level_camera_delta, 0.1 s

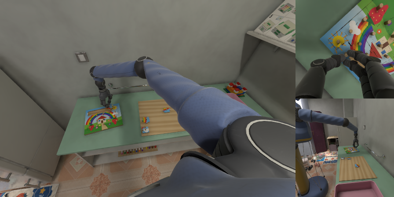R -381 824 735, 0 100 0, -42 0 -91, 0, tips 0 -10 176, 15 15 178, -15 4 176. Base. Head -31 45. Camera 900, 0 71 70, 100 0 0

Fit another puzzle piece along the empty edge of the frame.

R486510500501504500500t500508496i500489496m500498499 B500500500
